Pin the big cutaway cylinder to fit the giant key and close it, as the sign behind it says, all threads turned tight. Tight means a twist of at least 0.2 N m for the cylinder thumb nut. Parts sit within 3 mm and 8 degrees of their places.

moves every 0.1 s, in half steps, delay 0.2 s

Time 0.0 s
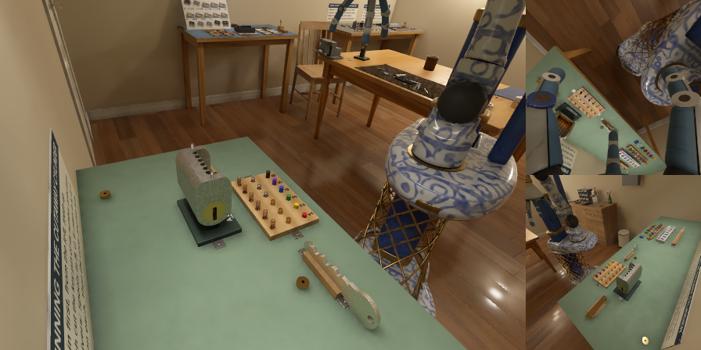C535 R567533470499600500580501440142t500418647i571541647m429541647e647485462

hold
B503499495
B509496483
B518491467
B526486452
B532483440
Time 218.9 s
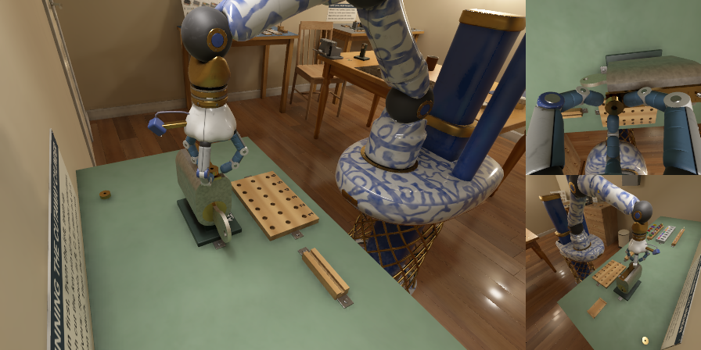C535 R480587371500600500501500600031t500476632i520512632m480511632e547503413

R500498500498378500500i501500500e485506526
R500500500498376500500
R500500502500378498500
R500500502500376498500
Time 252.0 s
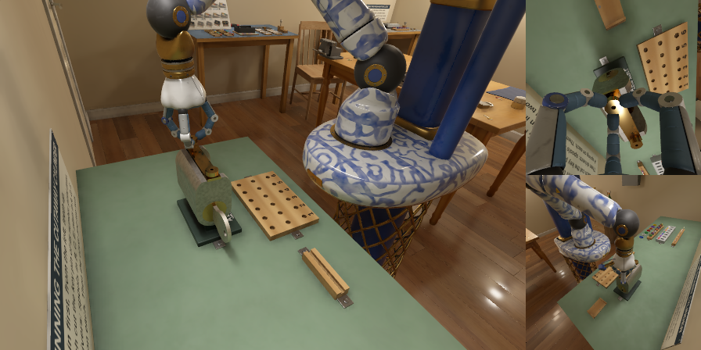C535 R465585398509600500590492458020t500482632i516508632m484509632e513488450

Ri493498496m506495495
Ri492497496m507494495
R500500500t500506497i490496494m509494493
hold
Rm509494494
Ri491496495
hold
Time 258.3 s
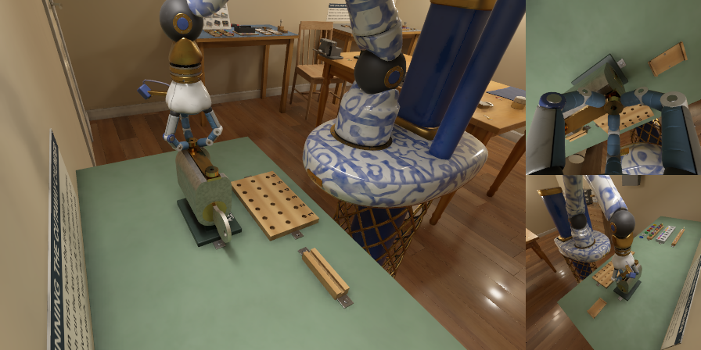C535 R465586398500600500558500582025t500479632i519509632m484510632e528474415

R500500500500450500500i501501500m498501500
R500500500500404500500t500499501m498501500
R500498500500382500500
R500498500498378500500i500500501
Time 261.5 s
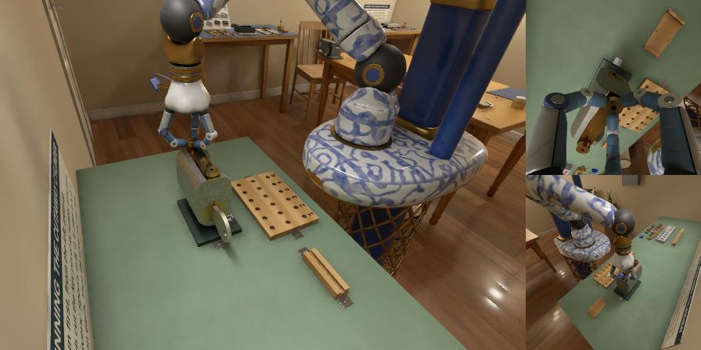C535 R465586398500600500588500548022t500481633i516510633m483509633e512492457

R500500500500596500500i493496496m508497496
R500498500500618500500
R502498500500622500500t500504498i491497495m508496495
R502500500500624500500t500505497i490496494m509495494e517472467
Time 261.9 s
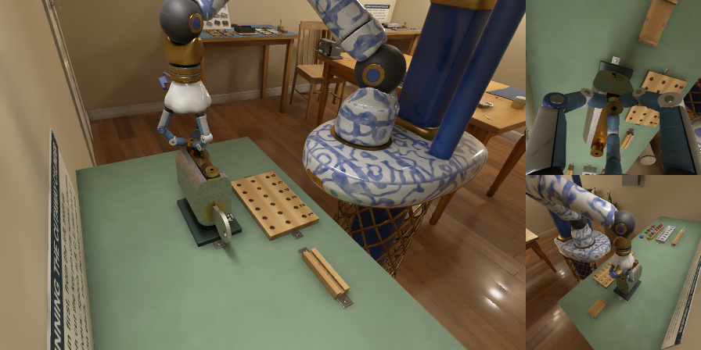C535 R465586398500600500599500515020t500482631i516508632m484509632e513490454

R502500500502624500500t500506497
R502500500502624500500i490496494m509495494
R500498500500624500500
R500498500500622500500
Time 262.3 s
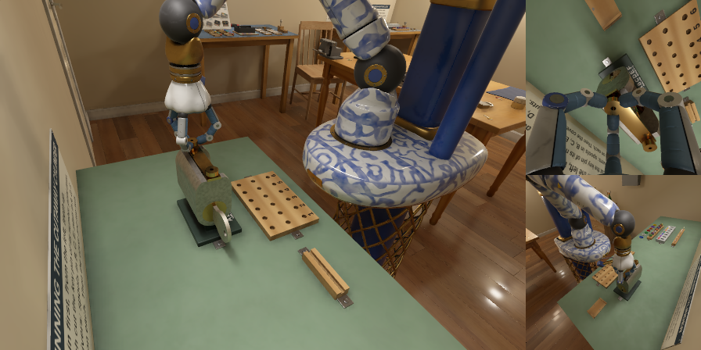C535 R465587398500600500574500433020t500482631i516508632m484509632e517484447

R502500498502622500500e512484468
R500500498502622500500
R500500498500622500500
R500498498500622500500
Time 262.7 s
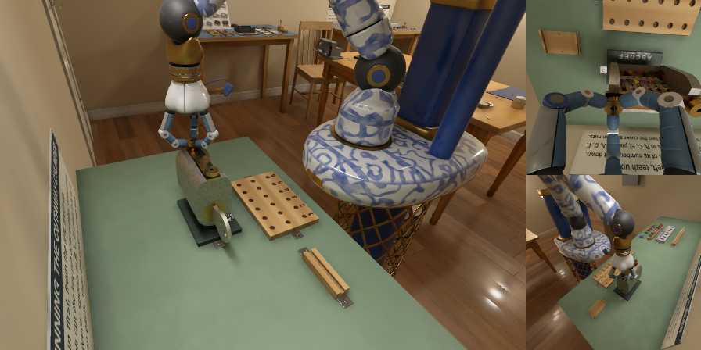C535 R465586398500600500493500400019t500482632i516508632m484508632e520479439

R500500498500622500500
R500500498502622500500
R500500498502622500500
R500500498502624500500e511494476
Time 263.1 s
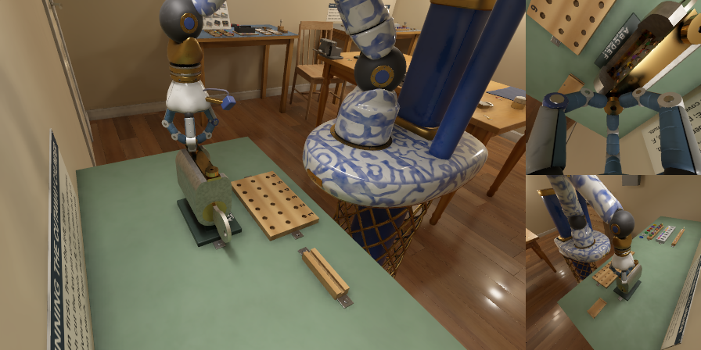C535 R465587398500600499418500443019t500482632i516508632m484508632e522477432

R500500500502624500500
R500500500502624500500
R500500500502624500500
R500500500502622502500
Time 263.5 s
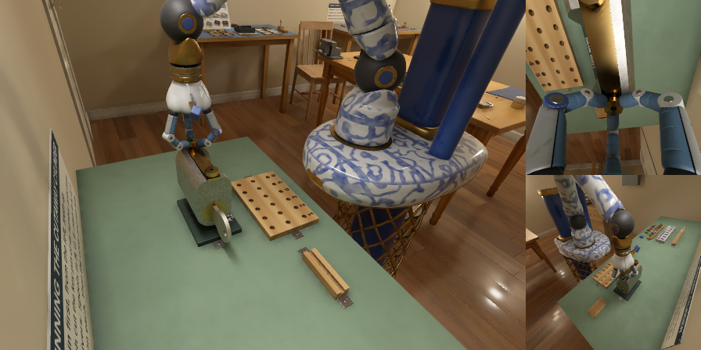C535 R465587398500600500404500528019t500482632i515508632m484508632e525475426

R500500500502622502500
R500500500500622500500
R500500500500622500500t500504498i492497496m507496496
R500500500502624500500t500501500i497499499m503498499e504498480
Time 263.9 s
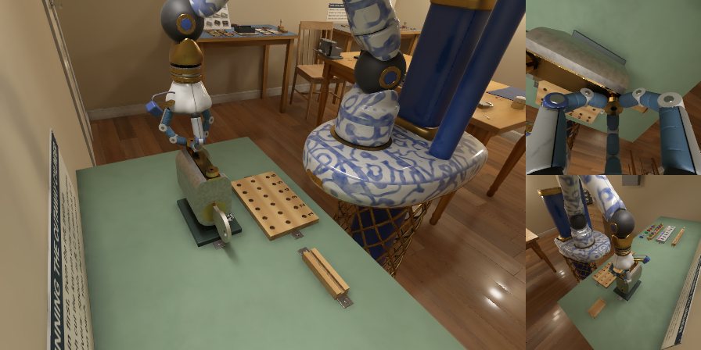C535 R465587398499600500463500593019t500482632i516508632m484508632e527474420

R502500500502614500500t500499500i501500500m499500500
R502500500500572500500i501500500m499501500
R500500500500528500500t500498499i501501499m498501499
R500500500t500498500i501502500m498501500
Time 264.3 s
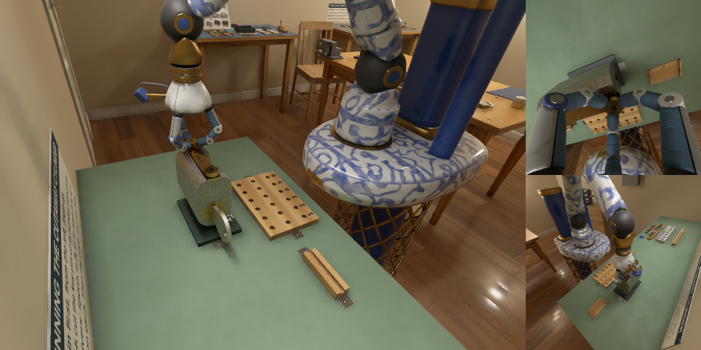C535 R465586398500600500547500588021t500481632i517508632m484509632e528474415

Rt500496500i502502500m497502500
Rt500498500i502502500m498501500
R500500500500490500500
R500500500500450500500t500499500i501501500m499501500
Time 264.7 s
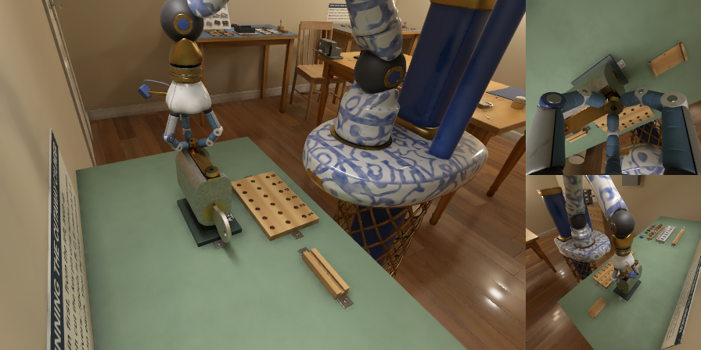C535 R465587398500600500558500582026t500478632i519510632m482510632e528474414

R500500500500406500500t500499501
R500500502500382500500m499501501
R500500502498378500500
R500498500498376500500i501501500
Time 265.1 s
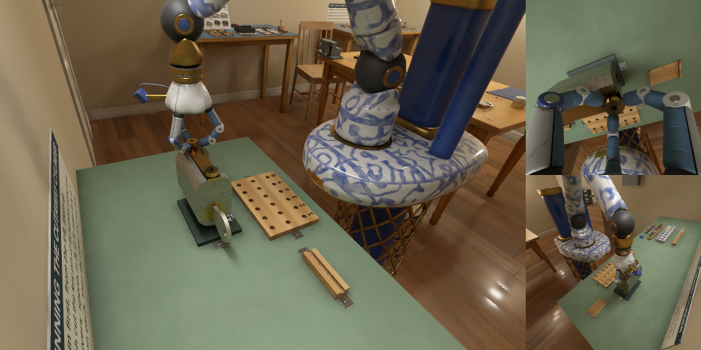C535 R465587398499600500526500597030t500477632i520511632m480511632e527474416

R500498500500376500500
R500500500500376500500e490504531
R500500500498378498500
R500500502498378498500
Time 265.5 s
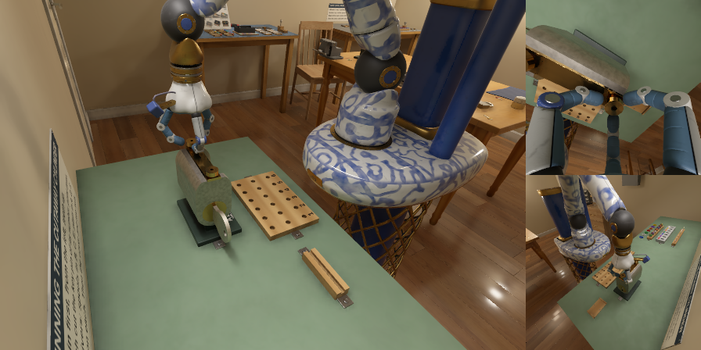C535 R465586398499600500441499580031t500476633i521512632m479512633e526474421

R500500500498378500500
R500500500498378500500
R500500500500378500500e488508532
R500500500500378500500
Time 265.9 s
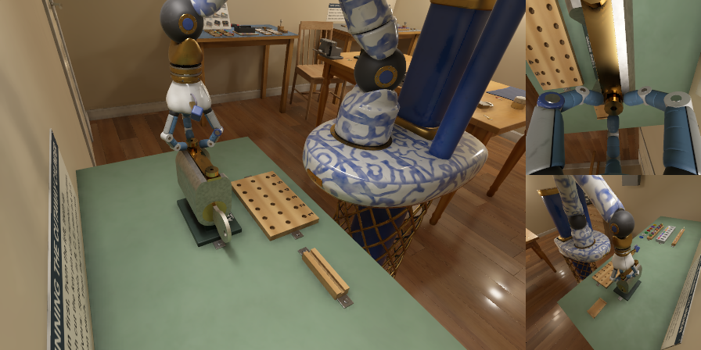C535 R465587398500600500400500504032t500476633i521512632m479512633e524475427

R500498500500378500500
R500498500498378500500
R500500500498378498500
R500500500500378498500e484518538
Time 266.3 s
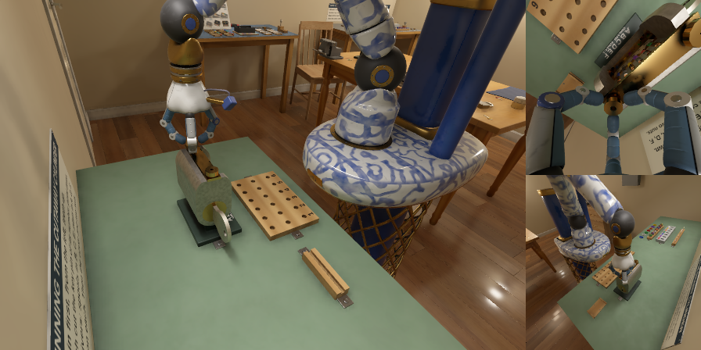C535 R465586398500600500434500424032t500476633i521512632m479512633e522477434

R500500500500376500500
R500500502500378500500
R500500500500378500500
R500500500498378500500
